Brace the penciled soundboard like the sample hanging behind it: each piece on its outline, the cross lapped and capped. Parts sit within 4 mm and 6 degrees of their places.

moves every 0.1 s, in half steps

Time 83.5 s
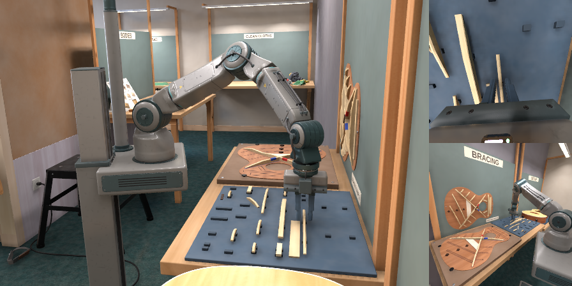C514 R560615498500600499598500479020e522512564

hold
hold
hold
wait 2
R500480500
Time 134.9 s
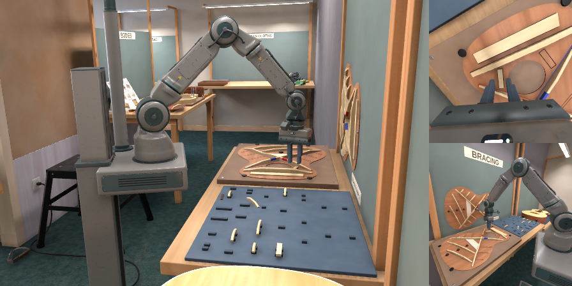C514 R574605603501600500414501551024e510489609

R487446450500494500500
R479456425500494500500
R475470407500494500500
R473482397500494500500e484486454
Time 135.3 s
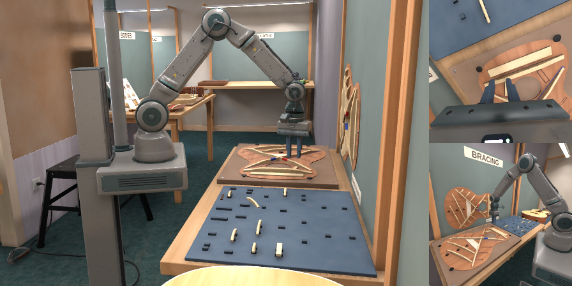C514 R569597586501600500412501548024e504483601

R470494392500492502500e490492453
R470498392500492500500e493494450
R470500392500492500500e495496448
R470500392500494500500e494500446
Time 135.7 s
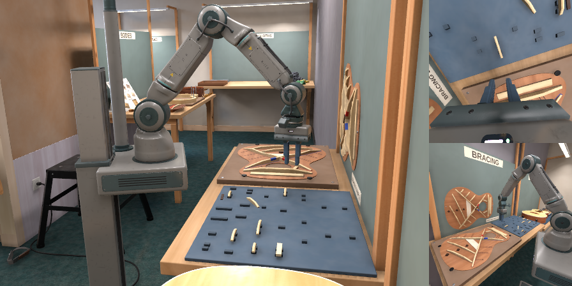C514 R563597563501600500409501542024e502481590

R472502392500494500500e496504446
R472502392500492500500e496506446
R470500394500492500500e496508446
R470500392500492500500e496510446
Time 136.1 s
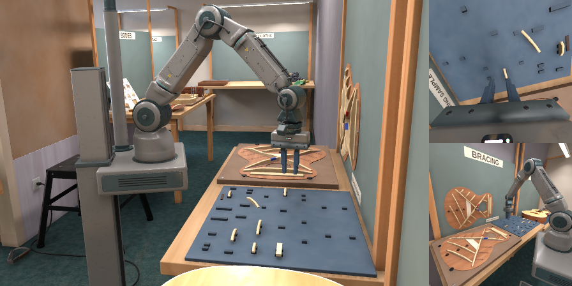C514 R557597540501600500407501537024e501482578

R472500392500492500500
R472502392500494500500
R472502392500494500500
R470500392500492500500
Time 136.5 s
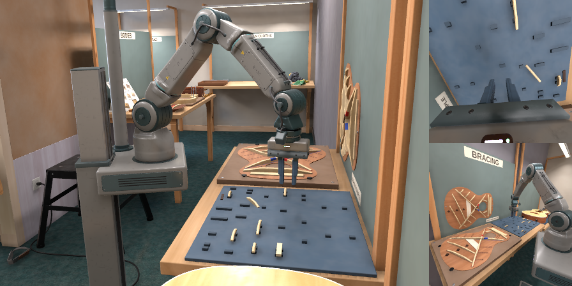C514 R552597519500600500406500533024e500486566

R470500392500492500500
R470502392500494498500
R472502392500494498500
R472502392500492500500e496536444
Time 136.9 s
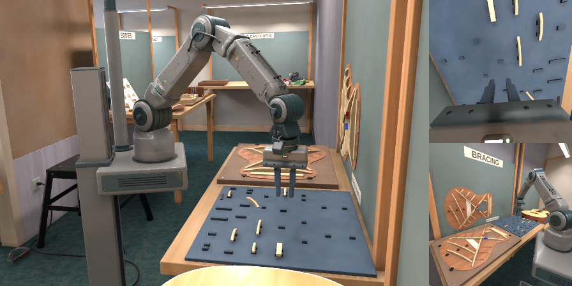C514 R545597493501600501404500527024e498492552

R472502392498492500500
R473506395498494500500
R473508406500494498500
R478510419500494498500
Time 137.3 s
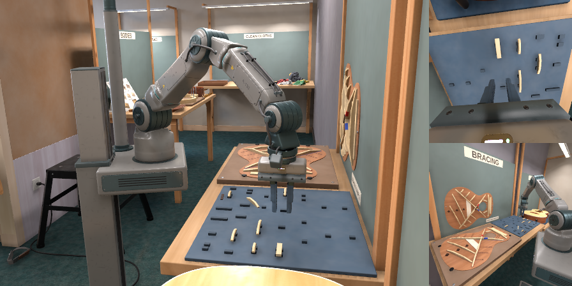C514 R540598474500600501403500523024e497501540

R485510440500496500500
R489510457500498500500
R492508475
R495504487
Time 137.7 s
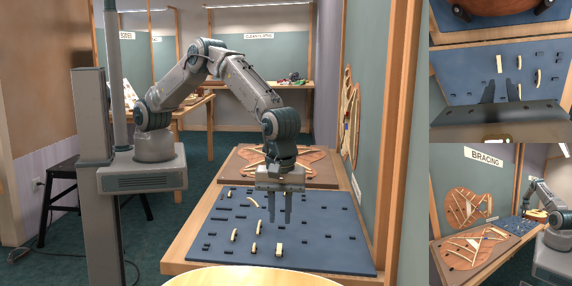C514 R537600463500600501402500521024e496508533

R499502496
hold
R500500500
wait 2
R500500500500498500500
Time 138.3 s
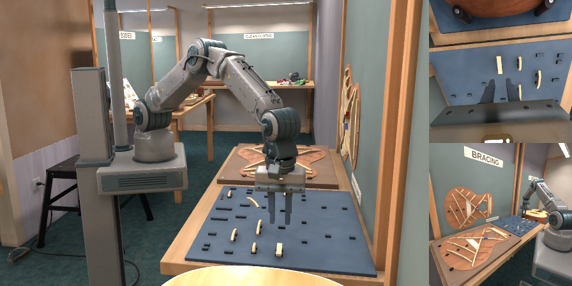C514 R537600463500600501402500521024e496508532

hold
hold
R497512488
R497524476498500500500
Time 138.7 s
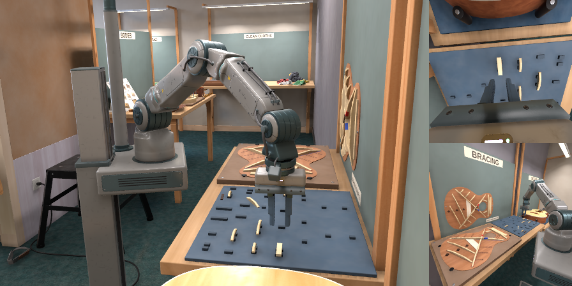C514 R537601462500600501402500520024e496509531

R496532472
R495534479498500500500
R495536487498500500500
R499538494498500500500
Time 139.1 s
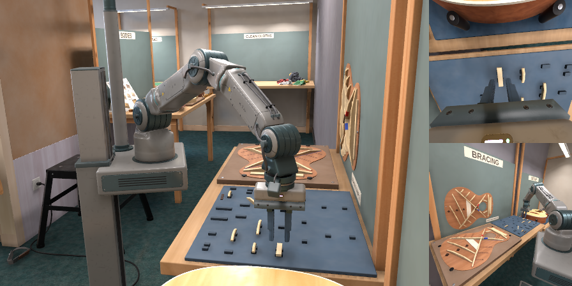C514 R536609457500600499402500520024e496515528

R502532498
R500526500
R500518500
R500512500
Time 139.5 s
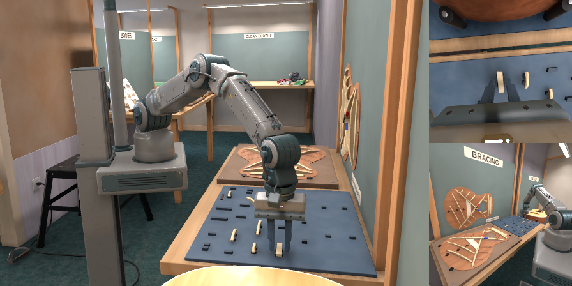C514 R536615457500600499402500520024e497518527

R500506500
hold
hold
R500498500500500500484
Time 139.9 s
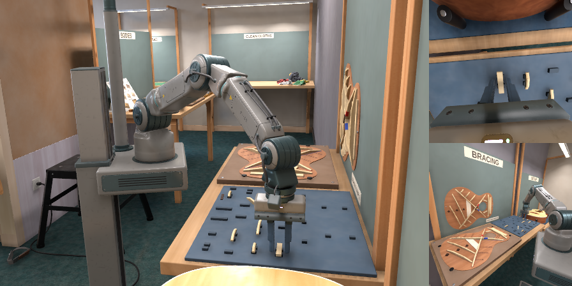C514 R536615457500600499402500520020e497519526

hold
hold
hold
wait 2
R500480500
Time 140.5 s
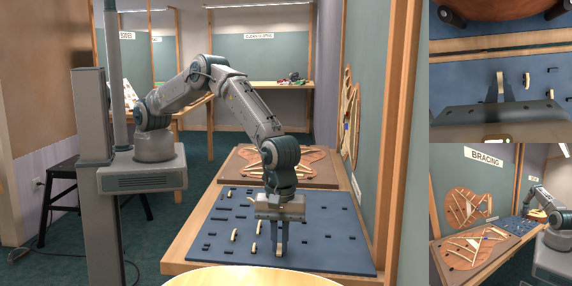C514 R536615457500600499402500520011e497519526

R498460502
R501444512500498500500
R502440526500496500500e499454531
R503444552500494500500
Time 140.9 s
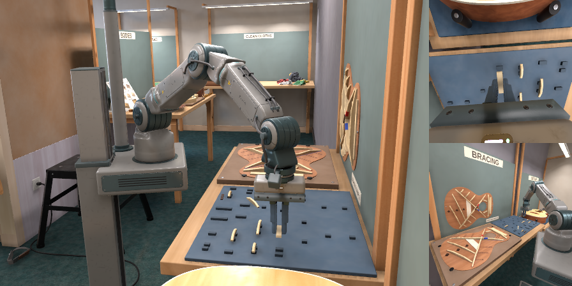C514 R536603461500600499402500518011e496511530

R505454577500494500500
R507468595500494502500
R507482605500494502500
R506490611502494500500
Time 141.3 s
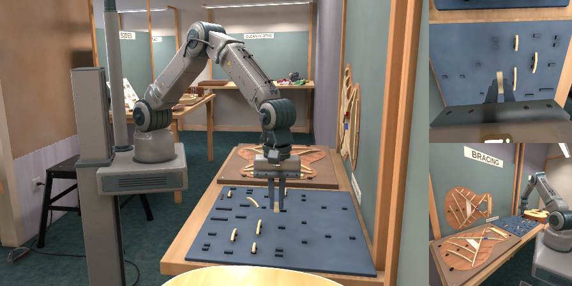C514 R537598481500600498401500513011e495496543

R506494611502494500500
R506498611500494502500
R508500611500492502500
R506498611502492500500e495462561
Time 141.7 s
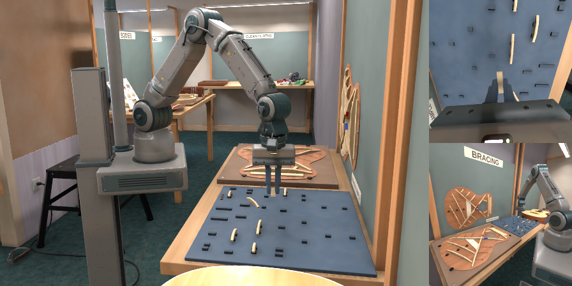C514 R538597502500600499400500509011e493486556

R506498609502494500500
R506498611500494502500
R506498611500492502500
R506498609500492500500
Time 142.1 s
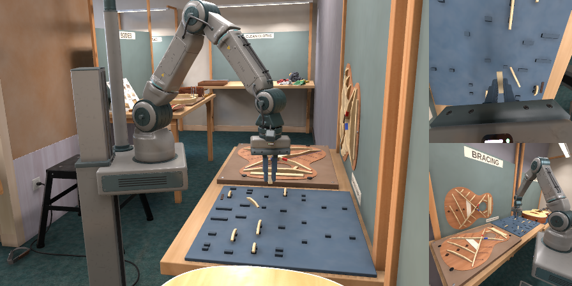C514 R540597529500600499400500503011e491479569

R506500609502494500500
R506500609502494500500
R508498609500494500500
R506498611500492502500
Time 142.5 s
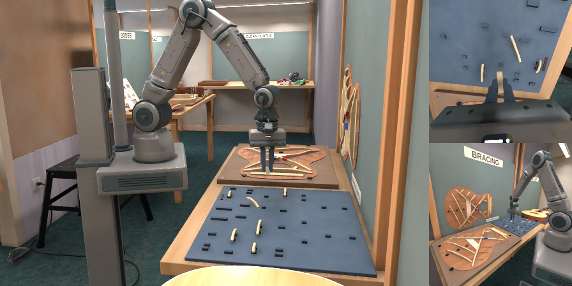C514 R541597552501600499400501499011e489474579

R506500611500492502500
R506500609502494500500
R506498609502494500500
R508498609500494500500
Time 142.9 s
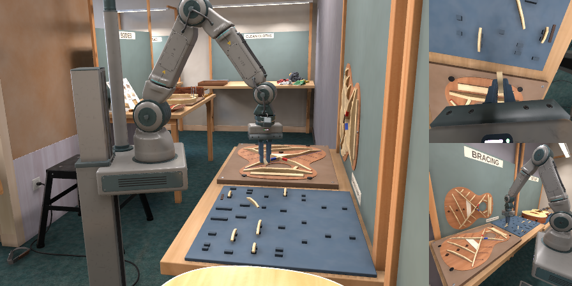C514 R542597576500600500400500494011e487472589

R508502609500494500500
R506508609500492500500e506502546
R505514605502492500500e512506546
R504524593502494502500e521512538
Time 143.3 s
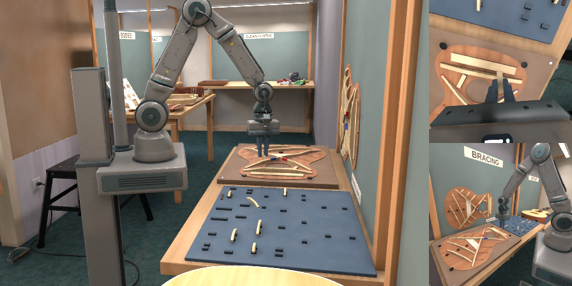C514 R544599599500600500401500488011e488472598

R505530577500496500500
R504528554500496500500
R502524536
R502518520
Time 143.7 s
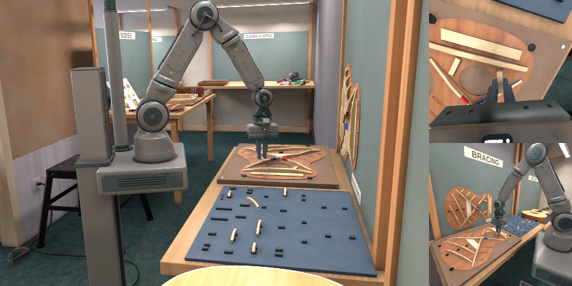C514 R544605610500600500401500486011e492475604

R502510510
R501504504
hold
R500500500
hold
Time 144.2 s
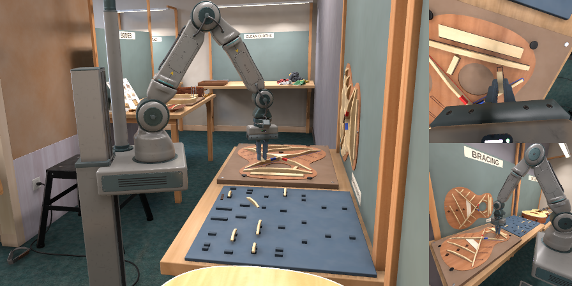C514 R544606611500600500401500486011e494476605

hold
R498510500500498500500
R498522500500498498500
R498530500
R498528500
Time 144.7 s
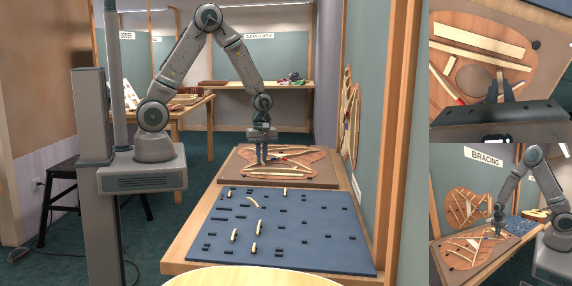C514 R544610611501600500401501485011e496478605

R498524500
R500518500
R500514500
R500510498
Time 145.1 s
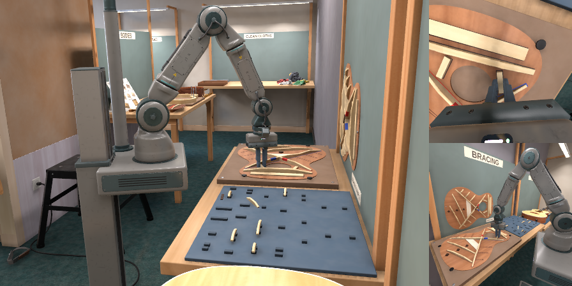C514 R544614611501600500401501485011e499480606

hold
hold
R500502500500500500511
hold
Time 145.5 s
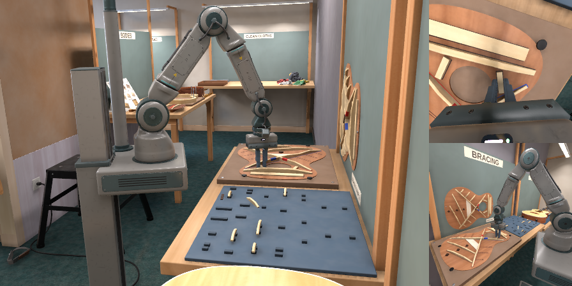C514 R544614611501600500401501485022e500480606

hold
hold
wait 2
R500482500
R502460498
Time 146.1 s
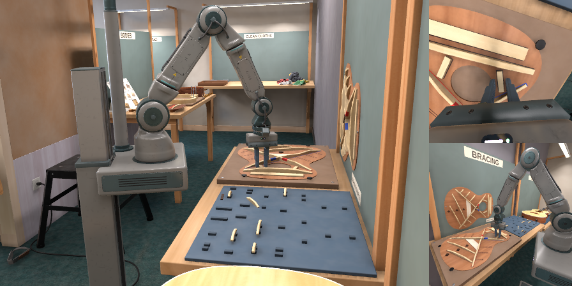C514 R544612611501600500401501485022e499480606

R499444488500502500500
R496440474500504500500
R493446450500506500500
R489456425500506500500
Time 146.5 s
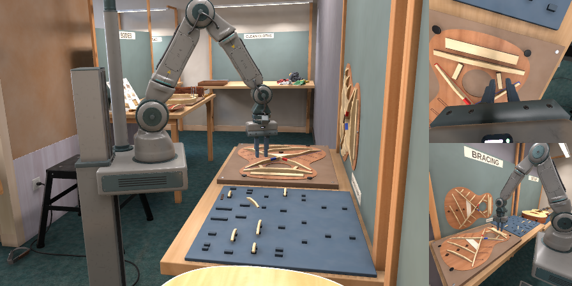C514 R543600603501600500401501489022e489473602

R487470405500508500500
R487482394500510500500
R486494390500510502500
R486498390500508500500
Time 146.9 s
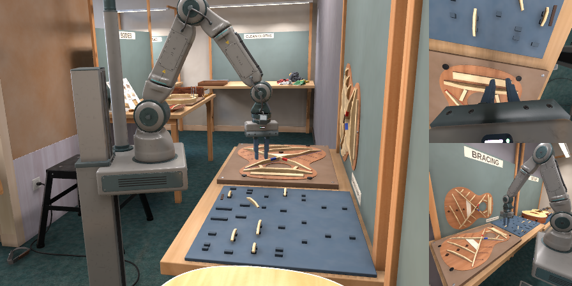C514 R540597580501600500400501495022e485471593

R486500390500508500500e502502465
R486500390500508500500
R485502388500510500500
R484502389500510500500
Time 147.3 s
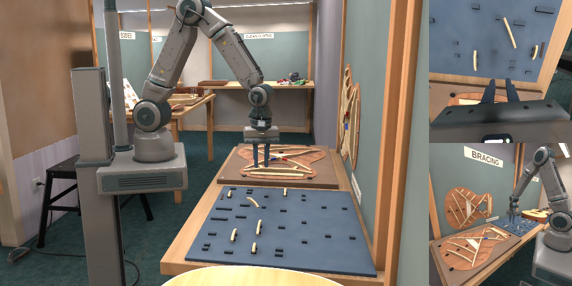C514 R537597557501600501400501502022e486472584

R484500389500508500500
R486500390500508500500
R485502388500510500500
R485502388498510500500
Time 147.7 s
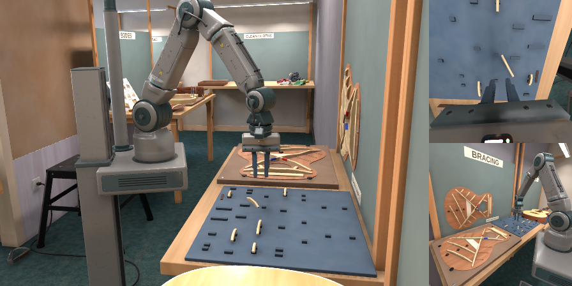C514 R534597533501600501400501509022e487475573

R485502388498508500500
R486500390500508500500e513526450
R485502388500510500500
R486506392500510500500
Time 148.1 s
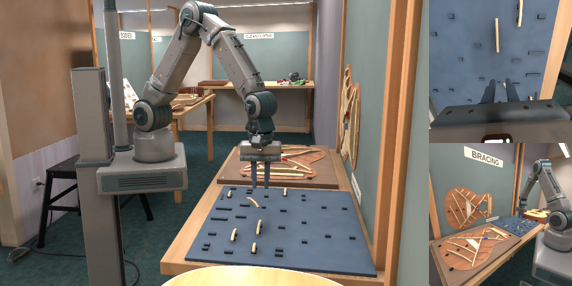C514 R531597509500600501401500515022e490480562

R487508403500508500500
R488510417500506500500
R492510438498504498500
R494510456498504498500
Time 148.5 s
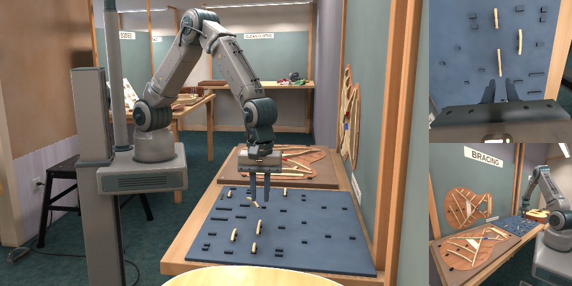C514 R529599493500600500402500519022e491487551

R496508474
R499504486500502500500
hold
hold
R500500500
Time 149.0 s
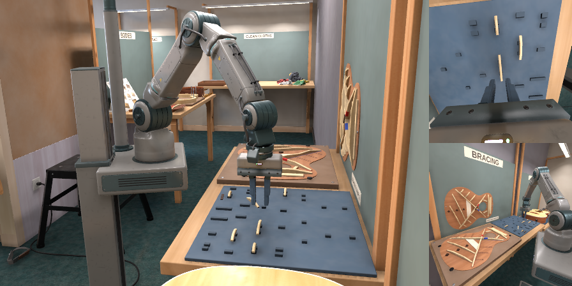C514 R528600490500600500402500520022e491489549

hold
hold
R497514495500500500496
R495528489498500500500
R495534487
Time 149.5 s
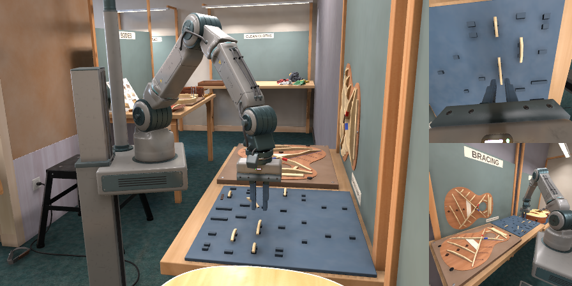C514 R528604488500600500402500520018e492490547

R496534491
R497534495
R499534496
R500530498
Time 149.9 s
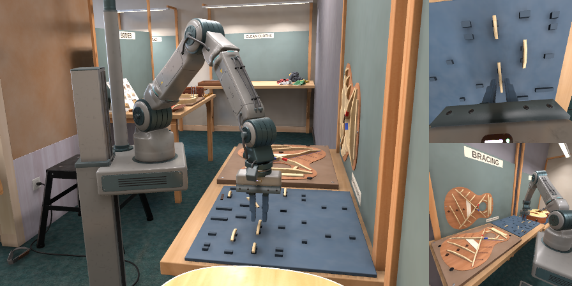C514 R527611487500600500402500520018e494494544

R498524500498500498500
R498518500
R500512500500500500500
hold
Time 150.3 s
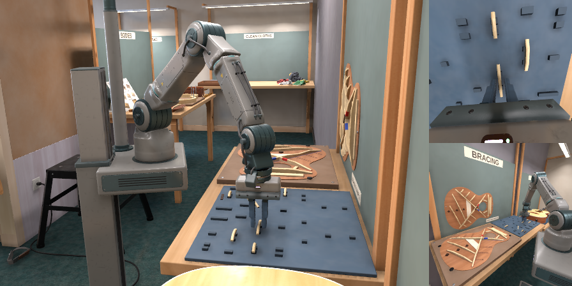C514 R527615487500600499402501520018e494496542

R500502500
hold
hold
R500500500500500500482
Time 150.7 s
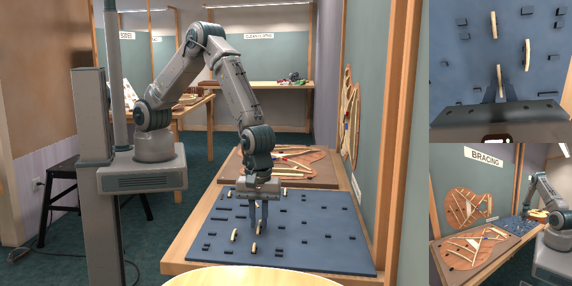C514 R527615487501600499402501520016e495496542

hold
hold
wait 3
R500478500
R502458502e497480521
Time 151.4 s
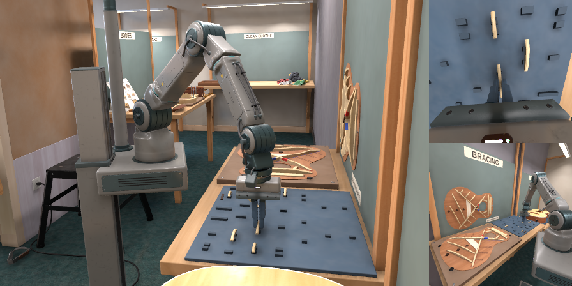C514 R527614487500600499402501520005e494495543

R505444511500496500500
R511442524500492500500
R521446547500490500500
R530456569500488500500
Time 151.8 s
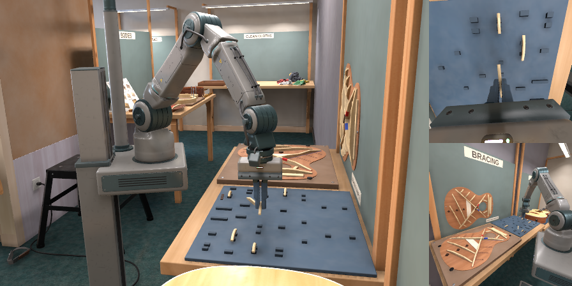C514 R529602492501600499401501516005e492488550

R538470588500486502500
R540482598500486502500
R541492600500486500500
R541496600502486500500
